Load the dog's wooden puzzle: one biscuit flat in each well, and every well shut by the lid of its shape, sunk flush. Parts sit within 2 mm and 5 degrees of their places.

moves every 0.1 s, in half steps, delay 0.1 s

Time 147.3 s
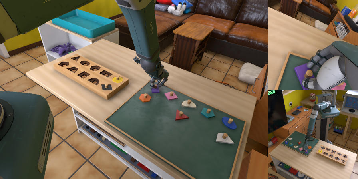C540 R529631416486597519582500557025t515527624i524567626m506567626e487505351

R500500500
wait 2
Rt500505500i500493499m500494499
R501500502
Rt500505500i500494500m500495500
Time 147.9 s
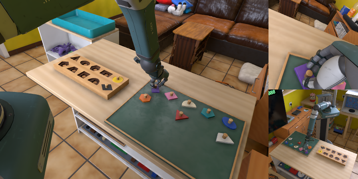C540 R529631416486597520583500556019t515529624i524563625m506564625e487505351

Rt500504500i500496500m500496500
Rt500504500i500496500m500496500
Rt500504500i500495500m500495500
Rt500501500i500499500m500499500
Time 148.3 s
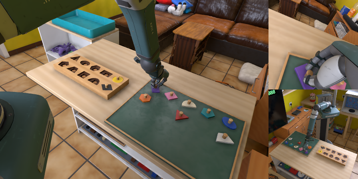C540 R529631416486597520583500556010t515533625i524558626m506559625e487505351

Rt500502499
R498502501499498498500i499500499
R498500501493488494500
R499500503487478490500
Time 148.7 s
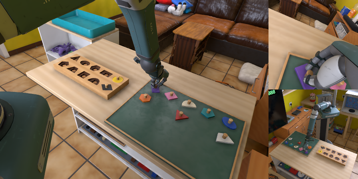C540 R529631416487597519582500557010t515533624i524558625m506559625e487505351

R498500505484472487500
R497500503483470485500
R497500503485470485500
R497498503485468485500
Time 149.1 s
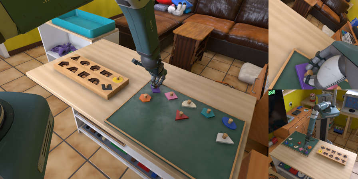C540 R529631416493600507570500571010t515533624i524558625m506559625e486505351

R495498504486468482500
R494500502488468481500
R496500502491470482500
R496500502491474484500
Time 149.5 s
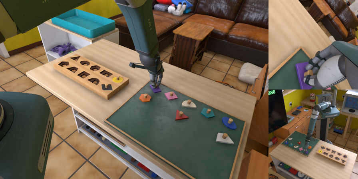C540 R529631416508600496549500587010t515533624i524558625m506559626e485505352

R498500501495482487500
R498500501497488493500
R498500501498494496500
hold
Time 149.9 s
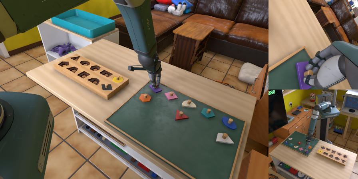C540 R529631416517598493538500593010t515533624i524558625m506559626e484505352

hold
R500500500498492494500t500503500i500498500m500498499
R497500499495484489500t500504499
R497504499496488491500m500497499
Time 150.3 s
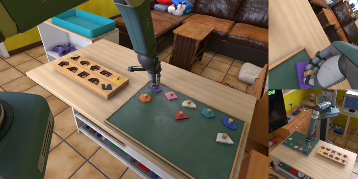C540 R529631416520598493534500594010t515534624i524558625m506559625e484505353

R498506501t500505499
R500504500t500504499i499497499
R500498500m500497498
R500484500
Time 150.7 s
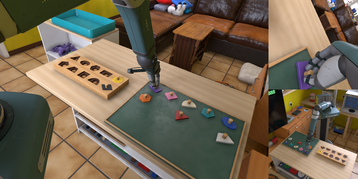C540 R529631416523597493530500595009t515534624i524558625m507559625e484505353

R498468501500500500500
R490446502500498500500
R479434507500496500500
R452446515500492500500
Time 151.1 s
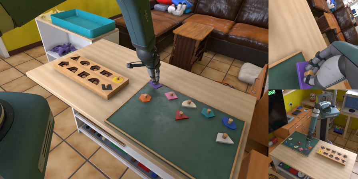C540 R527623417524597493529500596009t515534624i524557625m507559625e482499352

R425468522499488503500
R409488527499486503500
R402496530501484502500
R402500530501484502500
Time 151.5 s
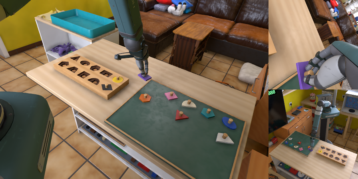C540 R511617422523597495520500598009t515534624i524557625m507559625e475491353

R400500531499484503500
R400500531499484503500
R401500532501484502500
R400500531501484502500
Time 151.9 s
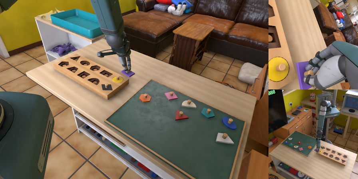C540 R490617428522597498508500600009t515534624i524557625m507559625e465489357

R400500531501484502500
R406504528501486502500
R417508525499488503500
R440512518499490503500
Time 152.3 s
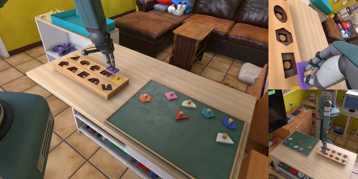C540 R473617434521598501498500600009t515534624i524557625m507559625e455490360

R465514510
R482512503
R494508500
R498504501
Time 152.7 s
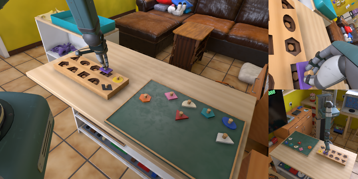C540 R464620436520598501493500600009t515534624i524557625m507559625e451492362

hold
hold
hold
R500510500
R499520498
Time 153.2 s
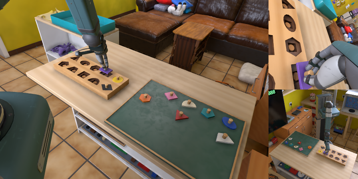C540 R464620436520598501493500600009t515534624i524557625m507559625e450493362

R499518498
R500512500
R500512500
R500514500
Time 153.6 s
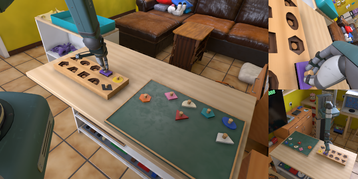C540 R464624436520598501493500600009t515534624i524557625m507559625e451495363

R500514500
R500512500
R500508500
hold
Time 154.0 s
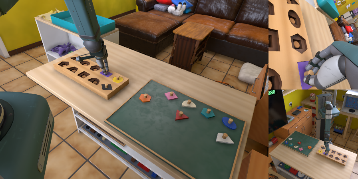C540 R464627436520598501493500600009t515534624i524557625m507559625e451498364

hold
Rt500504499i500499500m500498500
Rt500501500m500499500
Rt500499500i500501500m500501500
Rt500497500i500503500m500503500
Rt500495500i500506500m500505500
Rt500494500i500509500m500506500
Rt500497500i500509500m500504500
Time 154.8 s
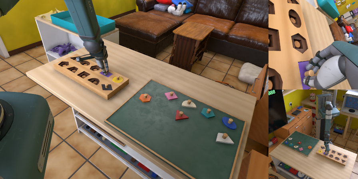C540 R464627436520598501493500600014t515531624i524559625m507562625e451498364

Ri500507500
R501496502i500505500
R501480502
R504462498i500499500
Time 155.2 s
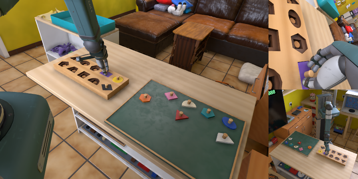C540 R464626436520598501493500600024t515528624i524569625m507566625e451498364

R523458488501504497500i500497500
R549466478501508497500i500496500
R575480467499512498500
R592492460498514496500
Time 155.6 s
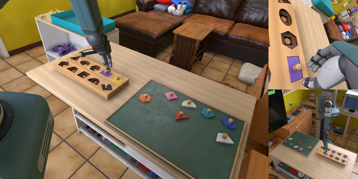C540 R471618433521598501497499600023t515528624i524566625m507566625e453491361

R596500456498514496500
R601500456500516496500
R600500454500516496500
R600500454498516496500
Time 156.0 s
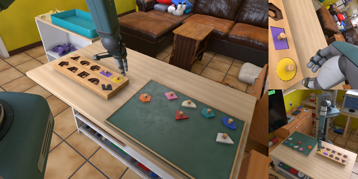C540 R491618424523597498508500600023t515528624i524565625m507566625e463489357

R602500453498516496500
R602500453500516496500
R602500453500516496500
R603500455498516496500
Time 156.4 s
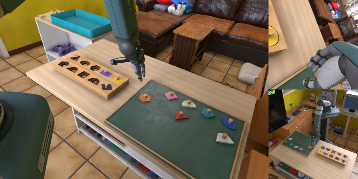C540 R512618414526597495520500598023t515528624i524565625m507566625e474489352

R603500455498516496500
R600500454498514496500
R599500452498514496500
R599500452498514496500
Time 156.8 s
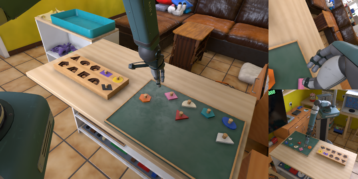C540 R534618404527596491532500595023t515528624i524565625m507566625e484491346

R600500454498514496500
R600500454500514496500
R592510455498512496500
R580520463498510496500
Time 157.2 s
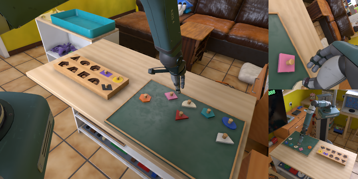C540 R555619395528595487542500591023t515528624i524565625m507566625e493495340

R554528473
R529526486501504497500
R510516494
R503508497
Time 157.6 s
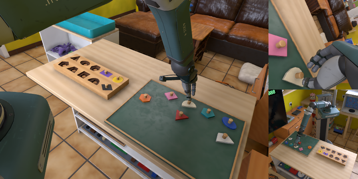C540 R564623390529595485546500589023t515528624i524565625m507566625e499502338

R500504500
hold
hold
hold
R502512499
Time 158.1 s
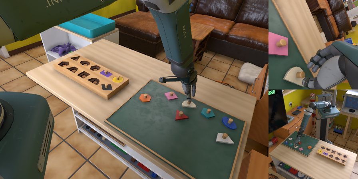C540 R565625390529594485546500589023t515528624i524565625m507566625e499503338

R502524499
R502526499
R500520500t500505500i500496500m500495500
R500514500
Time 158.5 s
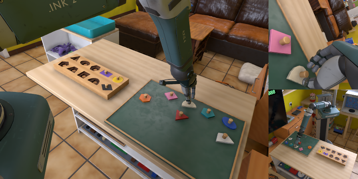C540 R565629390529594485546500589023t515528624i524565625m507566625e500506338

R500506500t500505500i500496500m500495500
R500502500t500505500i500496500m500495500
Rt500505500i500496500m500495500
Rt500501500i500496500m499500500
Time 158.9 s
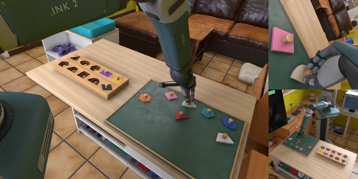C540 R565631390529594485546500589012t515533625i524561625m507560625e500508338

Rt501503499i500499500m500499499
Ri500501500
R502500499503510507500
R502500499509520516500i500500499
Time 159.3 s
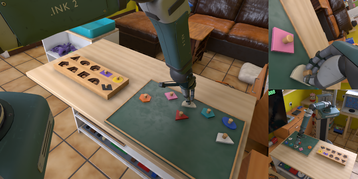C540 R565631390529595485547500589010t515534625i524560626m507559625e500508338

R504500498511526517500
R504500498512528519500
R504498498514530518500
R504498498513530516500
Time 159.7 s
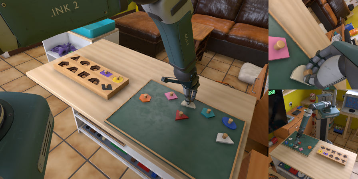C540 R565631390513599489563500578010t515535624i524561625m507559625e501508338

R504500498515530515500
R503500497514530514500
R503500497516530513500
R503500497518530512500
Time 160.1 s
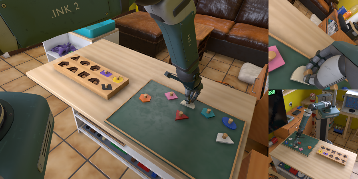C540 R566631390500600499579500562010t515535624i524561625m507559625e502509337

R502500495517530510500
R500500496517528510500
R500500496519528509500
R500500496521528509500
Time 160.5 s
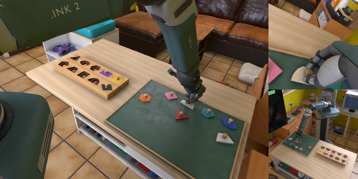C540 R566631390493599514590500543010t515535624i524561625m507559625e502508336

R500500496520526507500t499501499i499498500
R500502496518524506500
R501502497515518505500
R499502498510510502500
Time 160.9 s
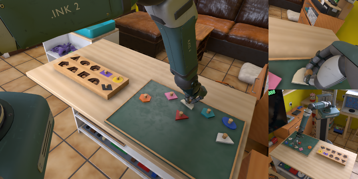C540 R566631390492595529597500525010t515534624i524561625m507559625e503508335

R499500498504504500500t500501500i500500499
Rt501499500i500502500m500501500
Rt501497500i500504500m500504500
Rt500495500i500506500m500506500
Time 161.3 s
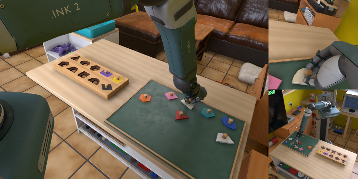C540 R566631389493594532598500522012t515533624i524562625m507559625e503508335

Rt500494500m500507500
hold
hold
R500500500498498501500
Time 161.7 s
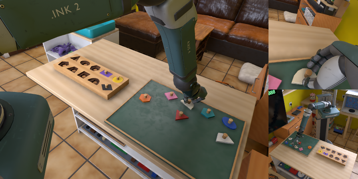C540 R566631389493594532598500522024t515528624i524567625m507566625e503508335

R501500502491490499500
R499498503485482495500
R499498503482476492500
R500498504479472491500
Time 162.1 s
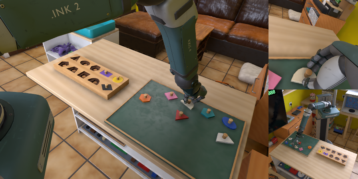C540 R566631389492596526596500529025t515527624i524567625m507567625e503508335

R500500504479470491500
R498500505479472491500
R498500505481472491500
R498498505483470490500
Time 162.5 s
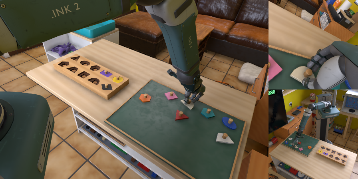C540 R566631390496600508586500551025t515527624i524567625m507567625e502508336

R497500503484470487500
R497500503484470487500
R496500502486472486500
R496500502486472486500
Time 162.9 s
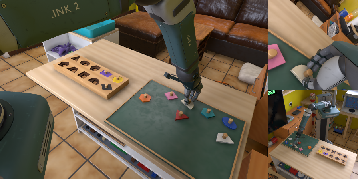C540 R565631390505600495573500569025t515527624i524567625m507567625e502509337

R496500502488474486500
R497500503489476485500
R497500503492482490500
R496500502495490493500
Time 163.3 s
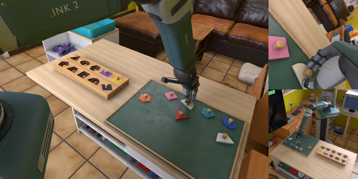C540 R565631390517598488559500581025t515527624i524567625m507567625e501508338

R498500501498496496500
hold
R500500500
hold
Ri500501500
R501500502501504502500t500501500i500501500
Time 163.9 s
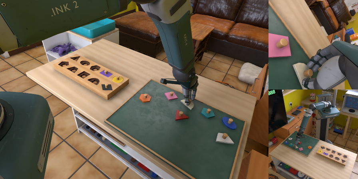C540 R565631390519597487556500583025t515527624i524567625m507567625e501508338

R502500504502506506500t500504500i500496500m500496500
R502500504i500496500
Rt500504500i500496500m500496500
Rt500503500i500496500m500495500
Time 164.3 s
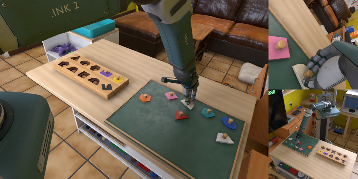C540 R565631391517598488558500581019t515530624i524565625m507564625e501509338

Rt500503500i500496500
Rt500503500i500496500m500495500
Rt500503500i500496500m500495500
Rt500498500i500496500m499500500
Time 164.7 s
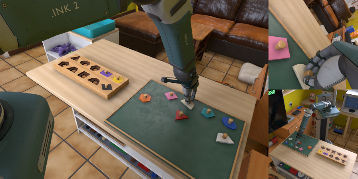C540 R565631391517598488558500581012t515533624i524560625m507560625e501509338

Ri500496500
Rt500499500i500495500
Rt500501500i499500500m500499500
Rt500503500
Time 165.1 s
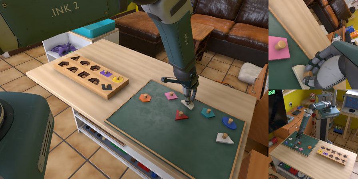C540 R565631391517598488558500581012t515531624i524556625m506559625e501509338

Ri500501500m500498500
Rt500503499m500498499
hold
Ri500499499
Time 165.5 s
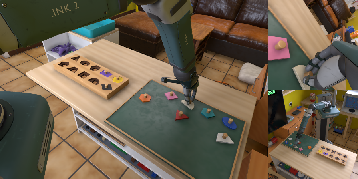C540 R565631391517598488558500581010t515532625i524557626m506559626e501509338

hold
Ri500499500
hold
R502500499503502501500
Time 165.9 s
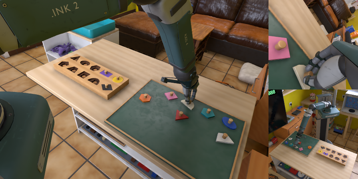C540 R565631391517598488558500581010t515532624i524556625m506559625e501509338

R502500499507512506500
R504500498510522513500
R504498498513528516500
R503498497515530515500
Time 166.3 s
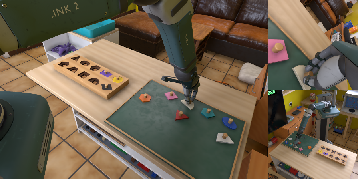C540 R566631391511599491565500576010t515532624i524556625m506559625e501509338

R503500497517530515500
R503500497517532515500
R503500497518530512500
R502500495517526510500
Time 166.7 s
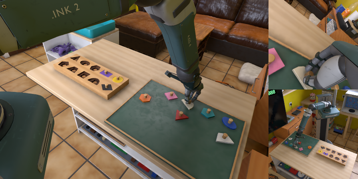C540 R566631391499600502581500559010t515532624i524556625m506559625e502509337

R500500496512520508500
R501500497509512505500
hold
hold
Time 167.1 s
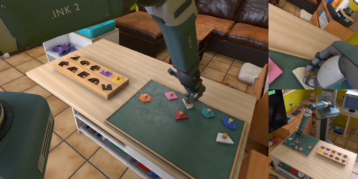C540 R566631390494599511589500546010t515532624i524556625m506559625e502509336

R500486500500500500500t500504499i500499499m500498499
R498470501m500497499
R488448503500498500500
R474434506500496500500
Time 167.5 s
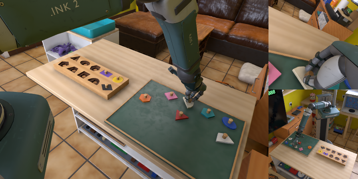C540 R566628390494599512589500545009t515533624i524556625m506558625e502506335

R448446515500492500500
R420468522498486501500
R403488527498484501500
R397496528500484500500t500504499i499498500
